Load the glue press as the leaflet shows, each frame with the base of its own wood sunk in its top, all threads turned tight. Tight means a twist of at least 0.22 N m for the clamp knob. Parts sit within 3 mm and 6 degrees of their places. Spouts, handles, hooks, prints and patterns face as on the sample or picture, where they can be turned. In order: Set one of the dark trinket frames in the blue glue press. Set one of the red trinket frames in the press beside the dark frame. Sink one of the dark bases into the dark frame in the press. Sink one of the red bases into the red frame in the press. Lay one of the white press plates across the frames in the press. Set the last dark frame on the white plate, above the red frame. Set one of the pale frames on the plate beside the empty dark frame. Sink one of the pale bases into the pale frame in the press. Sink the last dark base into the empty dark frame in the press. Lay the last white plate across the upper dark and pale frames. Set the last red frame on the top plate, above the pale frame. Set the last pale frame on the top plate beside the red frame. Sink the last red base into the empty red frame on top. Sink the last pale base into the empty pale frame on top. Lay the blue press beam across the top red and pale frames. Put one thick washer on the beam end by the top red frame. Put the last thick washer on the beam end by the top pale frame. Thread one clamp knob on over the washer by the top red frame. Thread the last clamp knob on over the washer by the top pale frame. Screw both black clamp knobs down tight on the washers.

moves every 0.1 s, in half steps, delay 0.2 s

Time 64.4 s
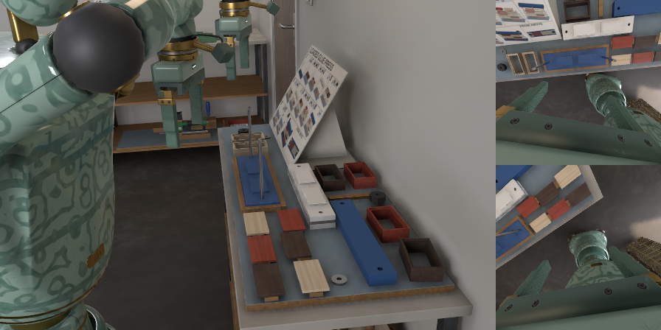C523 R469574456500600500478500403110e460523384 L492568543500600500477500403110e427509575

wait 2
L497502503497498500500
L495504506494498501500
L494508511490496500500e490528522
R497498500 L493512512488496498500e488540531
L490516512486496499500e488550534
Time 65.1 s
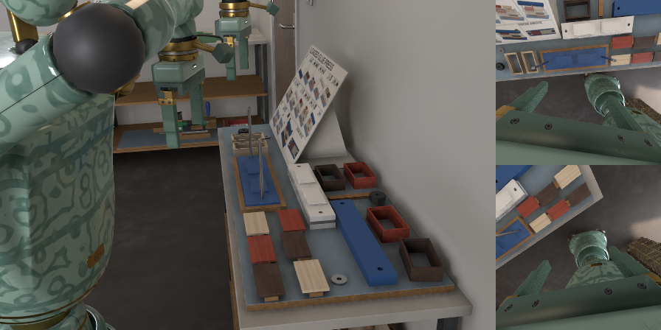C523 R470574456500600500478500403110e460523384 L491568544500600497479497402110e425512578

L489522507482498501500e491558537
L492528501479500501500e498568537
L495532493478502502500e504578537
L499536482476506504500e518584532
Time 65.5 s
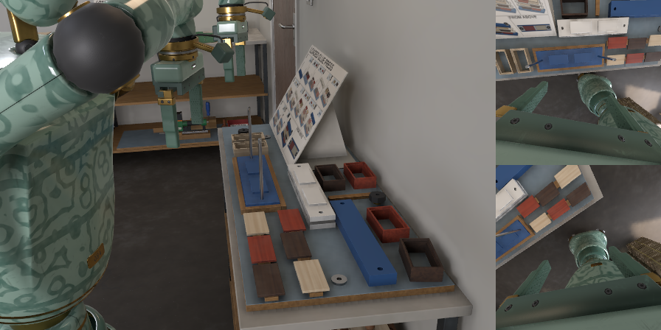C523 R469574456500600500478500403110e460523384 L489573546500599484481484403110e423525586

L502536468478512502500e531586525
L507534457480516502500e542584518
L508530445483522502500e555580508
L510524433486526502500e568570498
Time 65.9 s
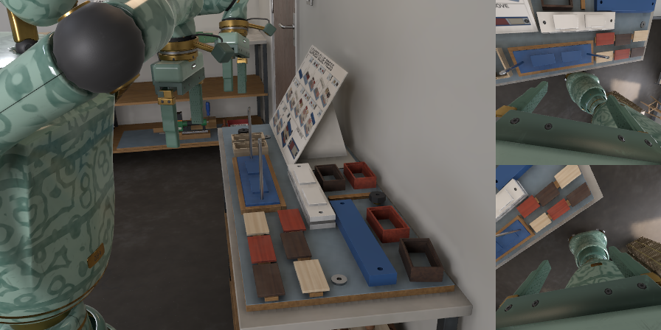C523 R469574456500600500478500403110e460523384 L490582539496594465474465410110e429544592

L513514426490530500500e578558489
L511506422495534496500e587544478
L509502422502536494500e591532470
L506494425508534491500e587506462
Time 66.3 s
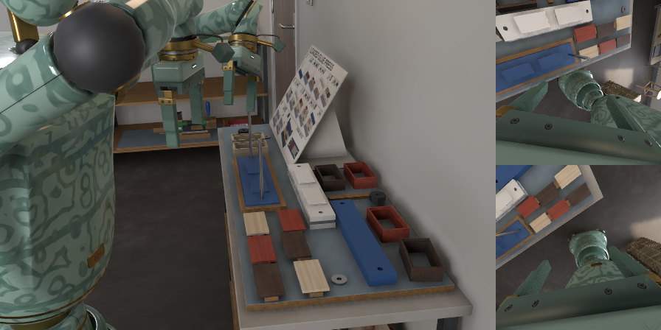C523 R469574456500600500478500403110e460523384 L492586525488591460457459420110e446558589

L505488430512534489500e579482459
L505486437516532487500e573470454
L503484448518528487500e564464452
L502482456520526485500e555460454
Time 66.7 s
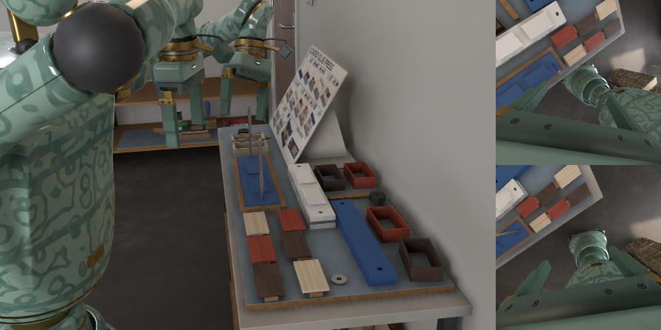C523 R470574456500600500478499403110e460523384 L495584508485595472432470433110e465556580

L503482464521522484500e544458458
L503482474520518485500e532456464
L502484481518514487500e524458468
Re500500500 L501486486514512488500e515462471
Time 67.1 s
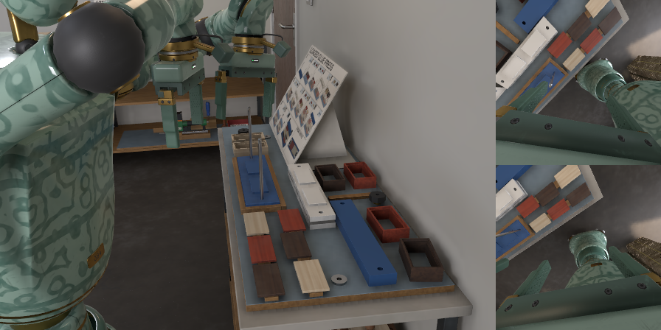C523 R469574456500600500478499403110e460523384 L495581499493599490419488443110e475546570

L502490491510508490500e507470482
L502492494508504493500
hold
hold
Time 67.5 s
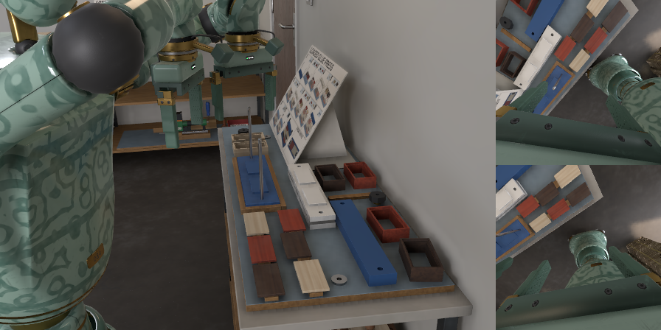C523 R469574456500600500478499403110e460523384 L496578497500600500415500448110e477539565

hold
hold
hold
hold
